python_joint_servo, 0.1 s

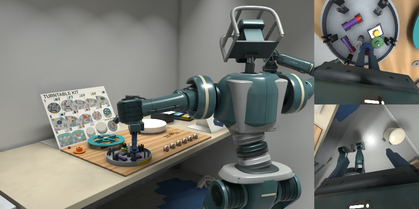R joints 124 74 -93 126 -63 108 -123, 306 -293 263, -1 0 -100, 0 -100 0, 110. L joints 96 115 -104 131 -98 85 -78, 228 451 57, 0 0 -100, 100 -8 0, 12. Torso joints 385. Base. Camera -1096 687 531, 95 -25 -20, -25 -97 1
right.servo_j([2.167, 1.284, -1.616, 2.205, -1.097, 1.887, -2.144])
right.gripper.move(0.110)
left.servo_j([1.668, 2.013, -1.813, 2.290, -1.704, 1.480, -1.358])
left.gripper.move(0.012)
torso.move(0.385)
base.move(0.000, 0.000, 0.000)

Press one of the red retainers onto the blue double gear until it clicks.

right.servo_j([2.168, 1.281, -1.615, 2.203, -1.095, 1.887, -2.144])
left.servo_j([1.666, 2.013, -1.816, 2.289, -1.705, 1.474, -1.359])
left.gripper.move(0.000)
